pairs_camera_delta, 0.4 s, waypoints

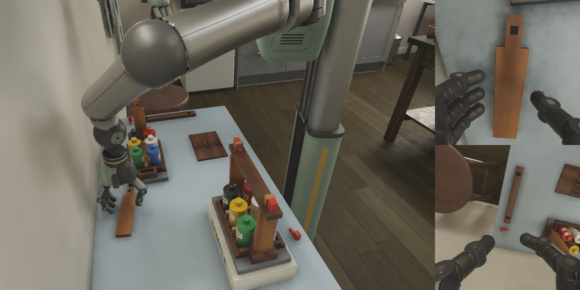R -216 -432 1134, 0 82 57, 54 48 -69, 30, tips 0 -24 145, 23 100 131, 0 23 147, -23 103 129. L -263 162 854, -2 83 56, 99 -5 12, 54, tips 0 37 145, 23 -35 147, 0 -35 147, -23 -35 147. Base. Camera 657, 0 -82 -57

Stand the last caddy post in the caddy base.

R: position x=+1 y=+0 z=+0 grip=+1 thumb thumb_x=+0 thumb_y=+0 thumb_z=+0 index index_x=+0 index_y=+3 index_z=-3 middle middle_x=+0 middle_y=-1 middle_z=+0 ring ring_x=+0 ring_y=+0 ring_z=+0 | L: position x=+1 y=+15 z=+9 rotation rx=+0.0 ry=-0.2 rz=+0.3 grip=-19 thumb thumb_x=+0 thumb_y=-11 thumb_z=+0 index index_x=+0 index_y=+11 index_z=+0 middle middle_x=+0 middle_y=+11 middle_z=+0 ring ring_x=+0 ring_y=+11 ring_z=+0 | base forward=+0 left=+0 turn_left=+0.0
